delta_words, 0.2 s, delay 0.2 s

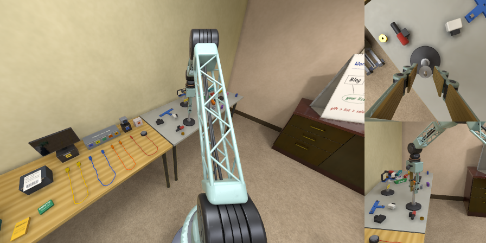R 73 648 1042, 0 100 0, -3 0 100, 46. Camera 812, 0 61 79, 100 0 0

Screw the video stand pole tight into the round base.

R right 0 ccw 37 open 1
